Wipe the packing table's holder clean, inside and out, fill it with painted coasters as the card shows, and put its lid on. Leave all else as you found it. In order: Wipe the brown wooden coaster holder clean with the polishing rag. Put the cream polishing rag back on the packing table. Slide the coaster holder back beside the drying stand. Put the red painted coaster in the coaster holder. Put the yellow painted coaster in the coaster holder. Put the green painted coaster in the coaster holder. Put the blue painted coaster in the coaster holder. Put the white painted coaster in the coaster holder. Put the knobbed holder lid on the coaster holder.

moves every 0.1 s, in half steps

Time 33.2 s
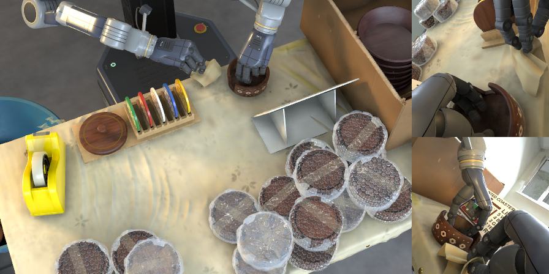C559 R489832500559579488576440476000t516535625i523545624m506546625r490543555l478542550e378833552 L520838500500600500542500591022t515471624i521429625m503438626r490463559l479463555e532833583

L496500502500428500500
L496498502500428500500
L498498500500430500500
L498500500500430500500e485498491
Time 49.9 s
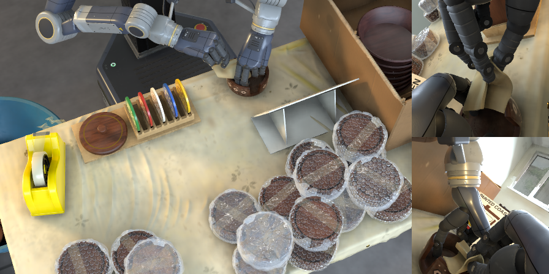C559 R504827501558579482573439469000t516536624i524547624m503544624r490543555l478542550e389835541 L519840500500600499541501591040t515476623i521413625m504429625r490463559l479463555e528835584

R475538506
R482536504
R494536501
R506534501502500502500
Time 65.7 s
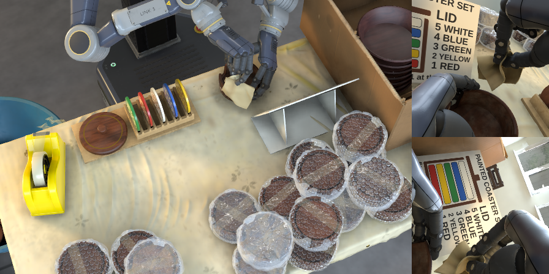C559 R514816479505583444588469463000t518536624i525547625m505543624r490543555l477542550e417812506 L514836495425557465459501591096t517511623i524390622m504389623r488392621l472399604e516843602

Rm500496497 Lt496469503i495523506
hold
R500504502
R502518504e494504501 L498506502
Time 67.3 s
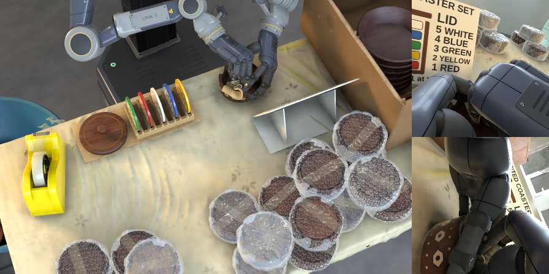C559 R515837489508582443588467465000t518536624i524547625m505543624r490543555l478542551e413823515 L514835495425556464459502591096t518510624i527400626m502388624r487390620l472403606e516843602

Rt501527488i495487494m499491494
Rt501530486i494486493m499490493
R501518486t501533484i493486493m498489492
Ri494485492
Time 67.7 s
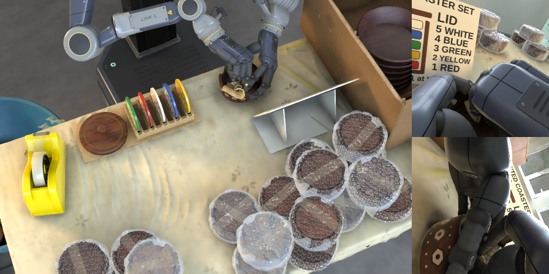C559 R515837488508581443588466465000t518536624i524547624m506542623r490543555l478542551e412823515 L514835495425556465459502591096t519509624i527400626m502388624r487390620l472403606e516843602

hold
R499516486505504509500
R499514490508504517500
R497512494514506527500
R491516493524508542500
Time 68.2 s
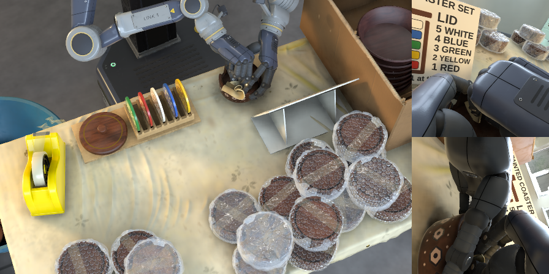C559 R514836489501584445589475463000t518537624i524547625m506543624r490543555l478542551e416821512 L514835495425556465459502591096t519509624i527400626m502388624r487390620l472403606e516843602

R483518492533508557500
R480520496539508560500
R484516503539506554500e567444474
R487506507538502544500
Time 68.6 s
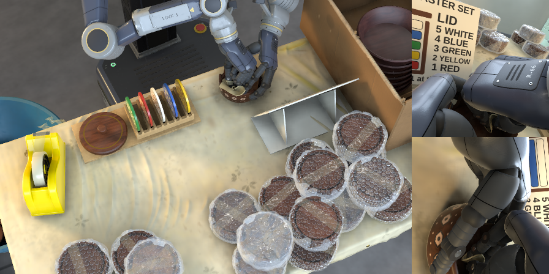C559 R509838490468588467590517459000t518536624i524547624m506542623r490543555l478542551e429810506 L514835495425556465459502591096t519509624i527400626m502388624r487390620l472403606e516843602

R491500511537500534500
R494504518536498523500
R496506518533496515500
R499506506509498507500
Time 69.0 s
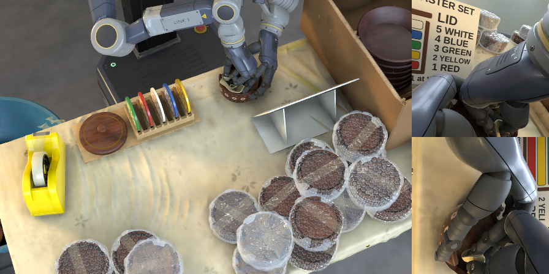C559 R507838493455588487586539467000t518537624i524547625m506543623r490543555l478542551e435806505 L514836495425555464458502591096t518509624i527400626m502388624r487390620l472403606e516843602

R501504492484502501500
R503504486471504491500
R508504483466504481500
R514502481465502469500
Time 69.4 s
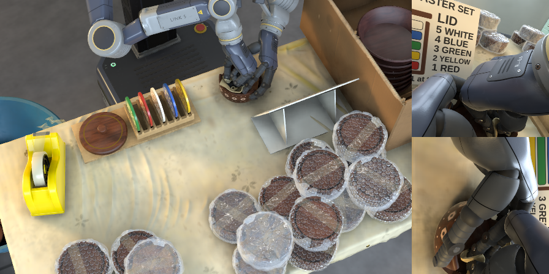C559 R508839491462588472588525460000t518537624i524547625m506543623r490543555l478542551e431809505 L514835495425556464458502591096t518509624i527400626m502388624r487390620l472403606e516843602

R518498484466498459500e447534513
R519494486467496449500e434544522
R521494488469496445500e432552536 Lr501505502l500499500
R517492494479496462500
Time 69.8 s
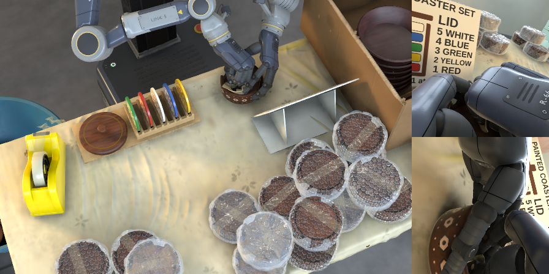C559 R513840488494586450591484461000t518536624i524547624m506542623r490543555l478542551e418819511 L515835494426556464458503591096t516507625i526402627m501386623r486388619l472401605e516843602

hold
Lr501507502l501502501
hold
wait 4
Li500498500
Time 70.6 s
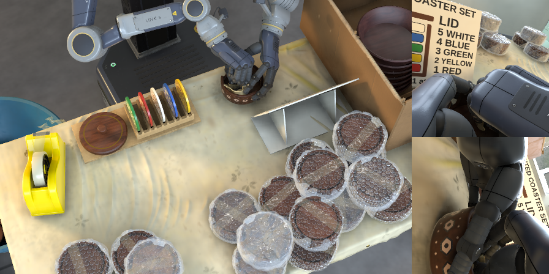C559 R514839488499585447590477463000t518536624i524547624m506542623r490543555l478542551e415821513 L515835494426556463458503591096t517506625i526402627m501385623r486388619l472401605e516843602

Li502488496
Li503488496
Lt497466501i503489495m502524503r501509503
Li503489494r500510503l500503502
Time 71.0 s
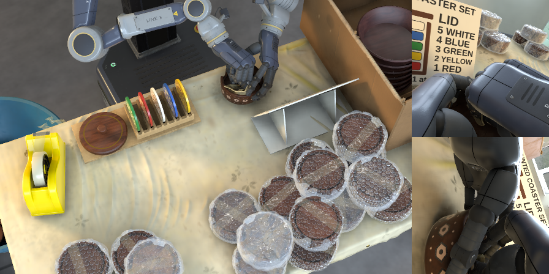C559 R514839487500585447590477462000t518536624i524547625m506543623r490543555l478542551e416820512 L515836495426557464458503591096t519504625i530388622m503383622r488386618l473400605e516843602

Lt496467501i501489494
Rt501529486i494486493m498490493 Lt496468501i500490494m501526504
Rt500522491i495490495m499494496l501500499 Li500490494
Rt499515495i497493497m499496498
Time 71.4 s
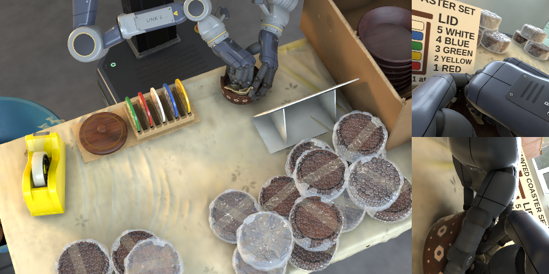C559 R515838487500585447590476462000t518536624i521548625m506543624r490543555l478542550e416820512 L514836495426557464458503591096t518504625i530377616m503383622r488386618l473400605e516843603

Ri498492497
Ri499491496
Rl500500501
R498498500500498500500m501497498
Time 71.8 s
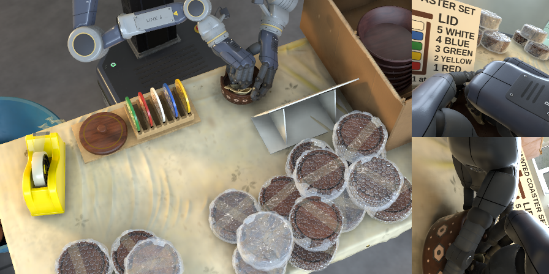C559 R515838487500585447590476462000t518536624i523549625m504542623r490543555l478542550e416820512 L514836495426557464458503591096t518503625i530374613m503383622r488386618l473401605e516843603

R498500496508478501500
R499502494514458503500
R497502492518448504500t499517494i498490496m499495497
R499500492518446502500t499520492i497488495m499493496
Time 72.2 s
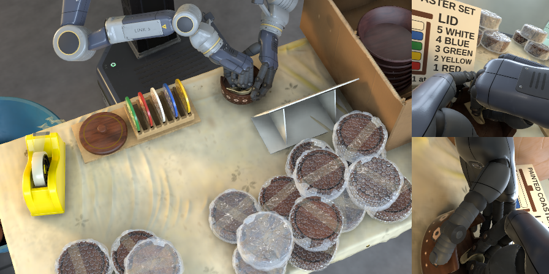C559 R515839486512590457598481489000t518537624i524548625m504543623r490543555l478542551e408816509 L514836495426557464458503591096t518503625i530374613m503383622r488386618l473401605e516843603

R507498495505450494500t499523490i496487494m499492495e460454472
R518500500491452489500t500526488i495486494m500492495
R522502506485454487500t501529486i494485493m499490493
R519502508485462489500t501532484i494483491m498488492
